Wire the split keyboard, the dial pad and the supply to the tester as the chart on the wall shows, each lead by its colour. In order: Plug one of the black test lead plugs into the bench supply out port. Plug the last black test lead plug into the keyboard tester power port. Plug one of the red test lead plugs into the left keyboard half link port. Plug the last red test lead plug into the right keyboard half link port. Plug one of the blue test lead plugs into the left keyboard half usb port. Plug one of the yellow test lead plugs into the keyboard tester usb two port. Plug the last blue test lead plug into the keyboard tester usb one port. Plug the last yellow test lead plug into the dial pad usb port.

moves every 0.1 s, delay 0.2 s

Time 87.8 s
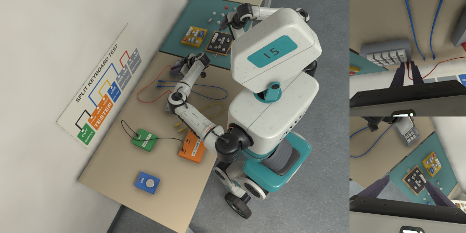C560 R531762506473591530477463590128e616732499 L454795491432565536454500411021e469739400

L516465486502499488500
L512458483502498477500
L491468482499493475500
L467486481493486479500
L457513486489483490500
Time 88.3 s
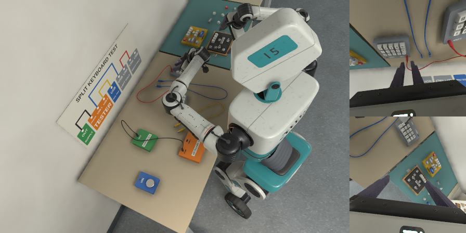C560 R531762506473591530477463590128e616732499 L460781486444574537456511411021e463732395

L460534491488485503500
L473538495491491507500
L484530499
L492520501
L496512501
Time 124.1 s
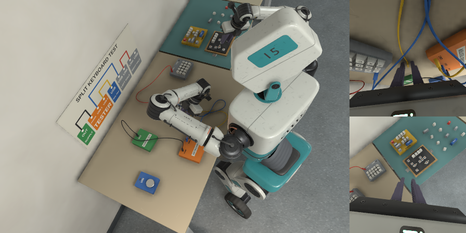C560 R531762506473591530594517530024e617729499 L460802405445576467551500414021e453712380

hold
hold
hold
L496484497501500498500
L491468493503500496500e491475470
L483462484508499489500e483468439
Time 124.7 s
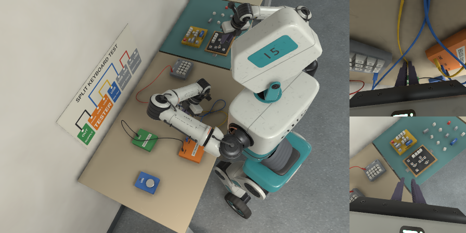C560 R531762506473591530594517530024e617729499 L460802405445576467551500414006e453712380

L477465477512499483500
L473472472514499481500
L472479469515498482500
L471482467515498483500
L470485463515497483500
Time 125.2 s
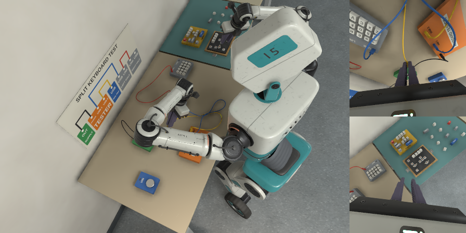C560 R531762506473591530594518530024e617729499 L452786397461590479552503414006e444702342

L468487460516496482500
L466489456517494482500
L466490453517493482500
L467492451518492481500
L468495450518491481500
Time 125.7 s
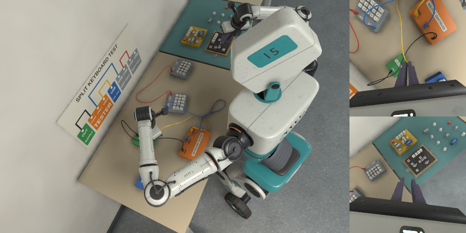C560 R531762506473591530594518530024e617729499 L434776374498599512560511421006e454724295

L470499448517488481500e516524486
L473503448517486480500e512519491
L480512450518483479500
L486522453517481478500
L494530467512485484500
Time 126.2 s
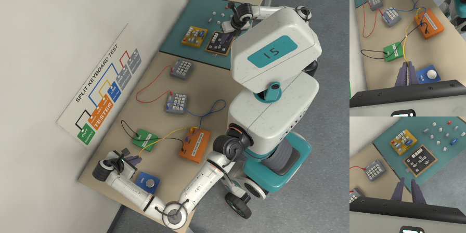C560 R531762506473591530594517530024e617729499 L417774347526583549579512439006e465738282

L501532483505492491500e506498495
L503525494501497496500e502493497
L501515499e499495500
L500508500e500497500
L500505500e499496500
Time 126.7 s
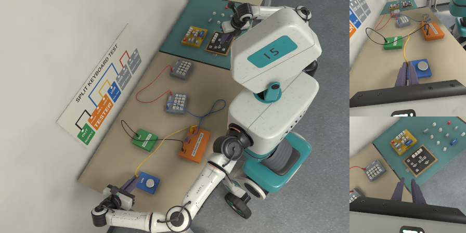C560 R531762506473591530594517530024e617729499 L415788332531564570591500459006e469740279

hold
hold
hold
L499502502
L499504503
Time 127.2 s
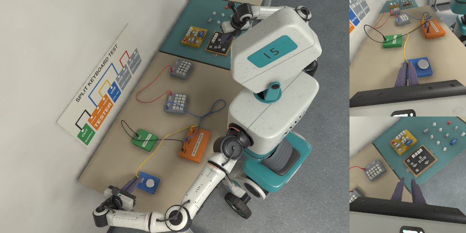C560 R531762506473591530594517530024e617729499 L415790332531564570591500459006e468739280

L499504502
L500504501
L500505500
L500506499499500500500
L500506498
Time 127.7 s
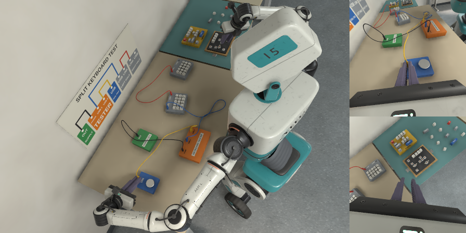C560 R531762506473591530594517530024e617729499 L414792333531564570591500459006e468738280

L500507498
hold
hold
L500502498
L499498498499500500500
L499496499
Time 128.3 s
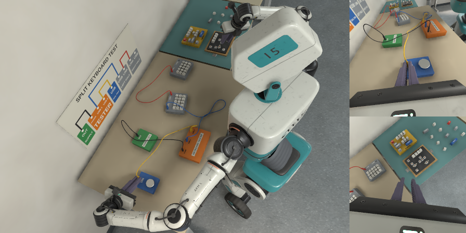C560 R531762506473591530594517530024e617729499 L414792333531563571591501459006e467738280

L500498500
L500501500
L500503500
L500504500
L500505499499500500500
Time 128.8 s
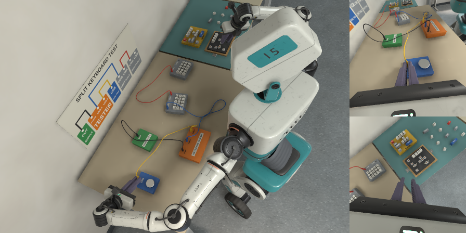C560 R531762506473591530594517530024e617729499 L414792332531564570591500459006e467738280

L500505499
L500506499
hold
L500504499498499500500
hold
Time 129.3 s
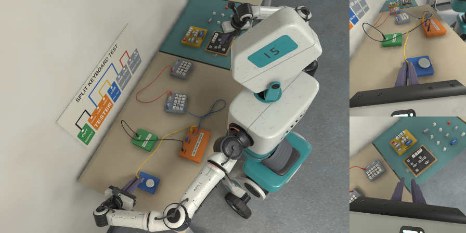C560 R531762506473591530594517530024e617729499 L414793332531564570591500459006e467738281

hold
L500506498
L500508498
L500510498498500500500
L500512497497500500500
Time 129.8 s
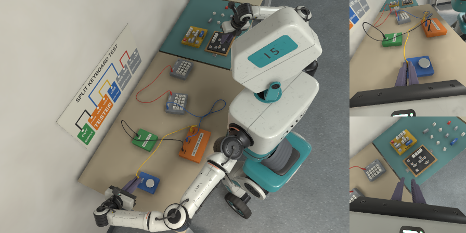C560 R531762506473591530594517530024e617729499 L414793332531564570591500460006e467738280

L500512497
L500513496496500500500
hold
L500513497
L500508498497500500500
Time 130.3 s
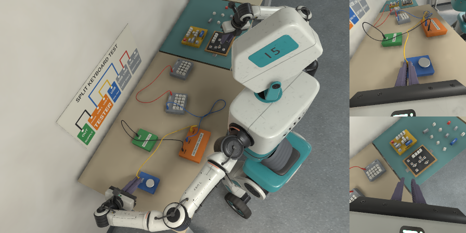C560 R531762506473591530594518530024e617729499 L414794332531564571591501459006e467737281

L500503499498500500500
L500500500499500500500
L500498500
hold
hold
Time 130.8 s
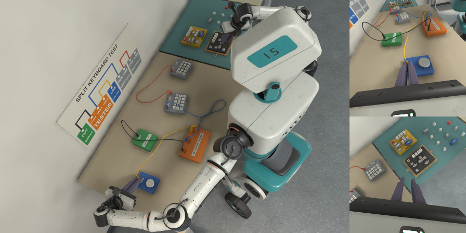C560 R531762506473591530594517530024e617729499 L414794332531564570591500459006e467738280

L500498500501500500513
hold
L500498500500500500500
hold
hold
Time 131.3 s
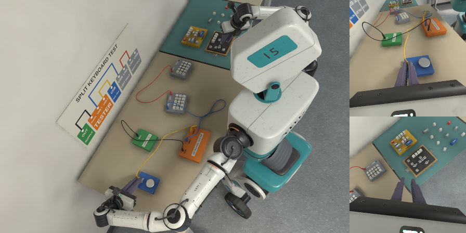C560 R531761506473591530594517530024e617729499 L414794332531564570591500459006e467738280

L500501500
L499499499
L496486492499500500500
L494470486498499501500
L495454488493498504500
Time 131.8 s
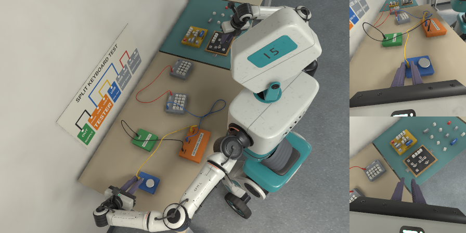C560 R531762506473591530594517530024e617729499 L414792332531564570591500459019e467738280

L498444493488496507531
L505442505484495510500e510503493
L513446517482494512500e504503497
L519455530482494514500
L524464539483494515500
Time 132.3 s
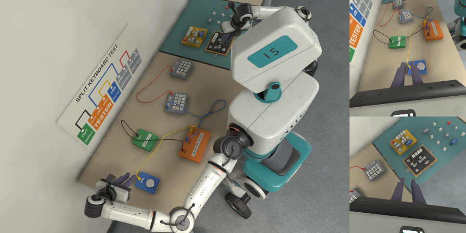C560 R531762506473591530594517530024e617729499 L414765329518580557594504465019e470737278

L529475545485496516500
L531484549486497517500
L533492551487499517500
L533499551488500517500
L528505544489502517500
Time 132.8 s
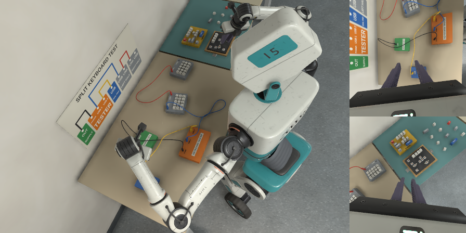C560 R531762506473591530594517530024e617729499 L428750352485595529592524470050e467734280

L521508533491503515500
L512506518495503509500
hold
hold
L500501500
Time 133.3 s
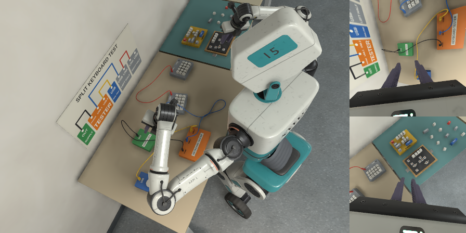C560 R531762506473591530594517530024e617729499 L439751369461591514583542463050e455724293

hold
hold
hold
hold
hold
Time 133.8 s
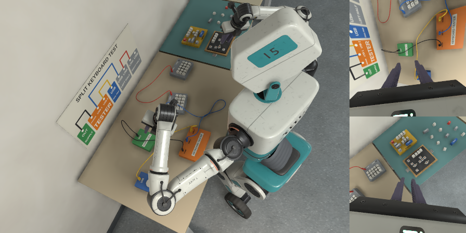C560 R531762506473591530594517530024e617729499 L439751369462591515583541462050e455724293

hold
hold
hold
hold
hold
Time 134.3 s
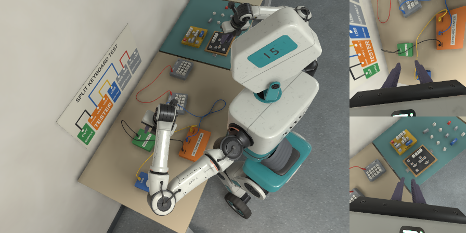C560 R531762506473591530594517530024e617729499 L439751369462591515583541462050e455724293

done
